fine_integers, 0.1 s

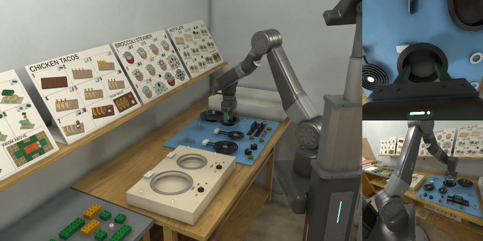R 530 278 86, 1 0 -100, 86 -51 1, 65. Base. Camera -1191 588 830, 92 -3 -39, -4 -100 -3
52999,27788,8612,27197,15567,103,6532,0,0,0

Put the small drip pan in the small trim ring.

47744,30781,9212,27221,15580,40,7141,2,-3,-1
